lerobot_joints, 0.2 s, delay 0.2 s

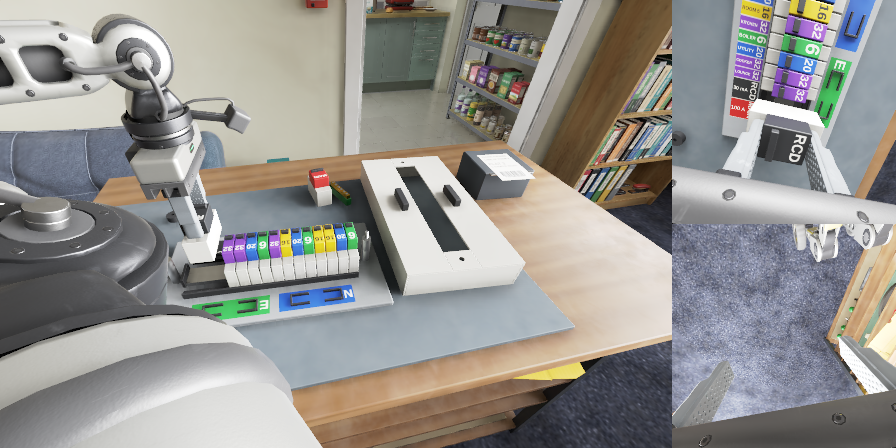R joints 10 121 17 112 -51 101 -152, 298 -358 300, 0 0 -100, 0 100 0, 110. L joints 69 133 -63 135 -73 87 -27, 166 445 144, 0 0 -100, -53 -85 0, 42. Torso joints 379. Base. Head 49 40. Camera 96 64 412, 51 58 -64, 75 -66 0
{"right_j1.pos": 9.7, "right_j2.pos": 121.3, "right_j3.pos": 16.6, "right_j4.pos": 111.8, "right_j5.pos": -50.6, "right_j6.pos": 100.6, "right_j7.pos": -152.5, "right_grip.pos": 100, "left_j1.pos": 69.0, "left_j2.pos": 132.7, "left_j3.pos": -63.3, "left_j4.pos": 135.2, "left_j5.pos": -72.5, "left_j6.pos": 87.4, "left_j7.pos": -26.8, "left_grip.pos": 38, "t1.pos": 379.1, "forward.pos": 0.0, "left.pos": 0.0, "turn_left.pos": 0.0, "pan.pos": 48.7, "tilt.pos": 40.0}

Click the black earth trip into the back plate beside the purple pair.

{"right_j1.pos": 9.8, "right_j2.pos": 121.3, "right_j3.pos": 16.6, "right_j4.pos": 111.7, "right_j5.pos": -50.6, "right_j6.pos": 100.7, "right_j7.pos": -152.5, "right_grip.pos": 100, "left_j1.pos": 68.7, "left_j2.pos": 130.9, "left_j3.pos": -74.3, "left_j4.pos": 137.0, "left_j5.pos": -80.9, "left_j6.pos": 79.0, "left_j7.pos": -25.0, "left_grip.pos": 26, "t1.pos": 378.9, "forward.pos": 0.1, "left.pos": 0.0, "turn_left.pos": 0.0, "pan.pos": 48.6, "tilt.pos": 40.0}
